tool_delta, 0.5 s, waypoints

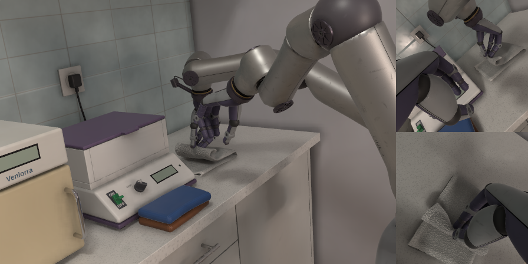R -51 417 1325, -39 88 -29, 53 47 71, 0, tips 17 42 137, 23 58 138, 5 56 138, -12 53 134. L 23 319 1069, -16 97 20, 61 26 -75, 26, tips 17 -30 136, 24 -73 138, 6 -73 137, -14 -74 133. Camera 1368, -3 27 96, 99 10 0

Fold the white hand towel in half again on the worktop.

R497499528500496499500t504531486i498481491m500490495r500500500 L500500500501500499501t500500500i501500499m500500500r500500500
